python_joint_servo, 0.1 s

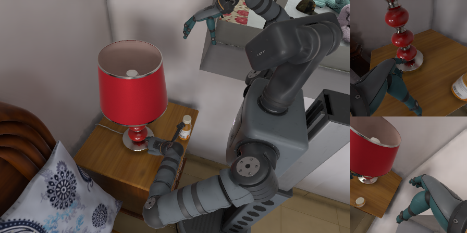R joints 39 110 1 116 110 -85 25, 325 -334 484, 0 0 -100, 100 0 0, 96, tips 15 -12 123, 21 106 124, 4 106 125, -13 107 122, -28 104 102. L joints 54 27 -100 107 9 -56 110, 378 -57 71, -5 -42 -91, -100 7 2, 93, tips 14 27 117, 23 -121 117, 5 -40 64, -10 -38 59, -18 -29 66. Torso joints 661. Camera 205 457 929, 15 -63 -76, -95 -31 7
right.servo_j([0.686, 1.918, 0.026, 2.032, 1.912, -1.477, 0.442])
right.gripper.move(0.096)
right.move_thumb(0.015, -0.012, 0.123)
right.move_index(0.021, 0.106, 0.124)
right.move_middle(0.004, 0.106, 0.125)
right.move_ring(-0.013, 0.107, 0.122)
right.move_little(-0.028, 0.104, 0.102)
left.servo_j([0.940, 0.473, -1.751, 1.872, 0.152, -0.981, 1.925])
left.gripper.move(0.093)
left.move_thumb(0.014, 0.027, 0.117)
left.move_index(0.023, -0.121, 0.117)
left.move_middle(0.005, -0.040, 0.064)
left.move_ring(-0.010, -0.038, 0.059)
left.move_little(-0.018, -0.029, 0.066)
torso.move(0.661)

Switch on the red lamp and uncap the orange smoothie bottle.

right.servo_j([0.684, 1.919, 0.028, 2.031, 1.914, -1.477, 0.443])
left.servo_j([0.900, 0.396, -1.744, 1.807, 0.121, -0.998, 1.934])
left.gripper.move(0.092)
left.move_thumb(0.013, 0.028, 0.116)
left.move_index(0.023, -0.121, 0.118)
left.move_ring(-0.010, -0.037, 0.059)
left.move_little(-0.017, -0.031, 0.063)
